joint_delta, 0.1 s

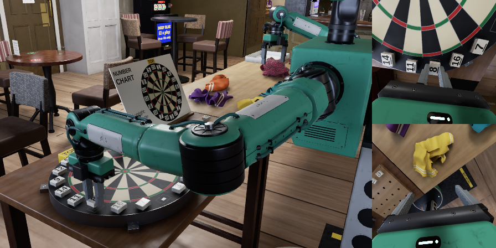R joints 103 91 -78 122 -76 111 -118, 393 -478 254, -1 0 -100, -48 -88 0, 110. L joints 69 83 -75 98 87 -84 -76, 506 573 48, 0 0 -100, -100 0 0, 25. Torso joints 574. Base. Camera -65 1085 545, 47 -80 -37, -86 -52 2

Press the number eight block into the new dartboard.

L495499498498498507500475 B500500500
